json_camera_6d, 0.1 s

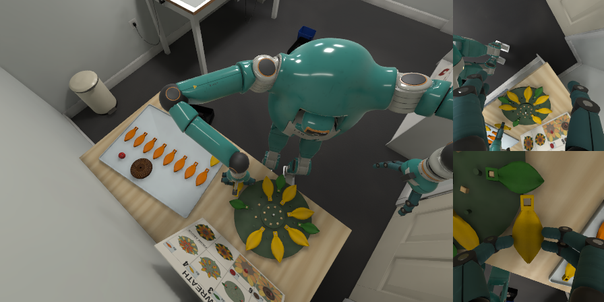R 51 138 909, 4 42 91, -99 -12 10, 40, tips 0 -30 129, 12 27 130, -12 27 130. L 507 112 642, 6 43 90, 13 89 -43, 126, tips 0 75 145, 12 -74 147, -12 -74 147. Base. Camera 1711, -5 -43 -90
{"right": {"position": [0.051, 0.138, 0.909], "rotation": [-0.154, 0.898, -0.411, -0.987, -0.121, 0.105], "gripper": 0.040, "thumb": [0.000, -0.030, 0.129], "index": [0.012, 0.027, 0.130], "middle": [-0.012, 0.027, 0.130]}, "left": {"position": [0.507, 0.112, 0.642], "rotation": [0.990, -0.144, 0.005, 0.132, 0.893, -0.429], "gripper": 0.126, "thumb": [0.000, 0.075, 0.145], "index": [0.012, -0.074, 0.147], "middle": [-0.012, -0.074, 0.147]}, "base": [0.000, 0.000, 0.000]}

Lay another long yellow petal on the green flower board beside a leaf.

{"right": {"position": [0.075, 0.155, 0.906], "rotation": [0.302, 0.856, -0.420, -0.952, 0.291, -0.091], "gripper": 0.025, "thumb": [0.000, -0.028, 0.128], "index": [0.012, 0.024, 0.129], "middle": [-0.012, 0.025, 0.129]}, "left": {"position": [0.507, 0.112, 0.642], "rotation": [0.990, -0.144, 0.005, 0.132, 0.894, -0.429], "gripper": 0.126, "thumb": [0.000, 0.075, 0.145], "index": [0.012, -0.074, 0.147], "middle": [-0.012, -0.074, 0.147]}, "base": [0.000, 0.000, 0.000]}
